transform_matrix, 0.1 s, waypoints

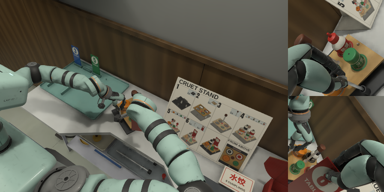R 438 -178 1093, 15 11 -98, 80 56 19, 0, tips 15 38 103, 18 49 106, 5 46 105. L 509 -18 923, -3 -3 -100, -86 50 1, 0, tips 13 -33 105, 17 -47 106, 3 -45 105. Base. Camera -4 -496 1765, 57 37 -74, 55 -83 0
right matrix: -0.574 0.805 0.154 0.438 0.819 0.563 0.107 -0.178 -0.001 0.187 -0.982 1.093; gripper: 0.000; thumb: 0.015 0.038 0.103; index: 0.018 0.049 0.106; middle: 0.005 0.046 0.105
left matrix: -0.502 -0.864 -0.034 0.509 -0.864 0.503 -0.033 -0.018 0.046 0.013 -0.999 0.923; gripper: 0.000; thumb: 0.013 -0.033 0.105; index: 0.017 -0.047 0.106; middle: 0.003 -0.045 0.105
base: 0.000 0.000 0.000

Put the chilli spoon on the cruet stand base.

right matrix: -0.567 0.809 0.153 0.438 0.824 0.557 0.104 -0.177 -0.001 0.185 -0.983 1.093; thumb: 0.015 0.053 0.095; index: 0.017 0.040 0.102; middle: 0.004 0.040 0.101
left matrix: -0.498 -0.867 -0.031 0.509 -0.866 0.499 -0.029 -0.018 0.041 0.012 -0.999 0.908; thumb: 0.013 -0.044 0.101; index: 0.017 -0.042 0.104; middle: 0.004 -0.040 0.102
base: 0.000 -0.001 0.000
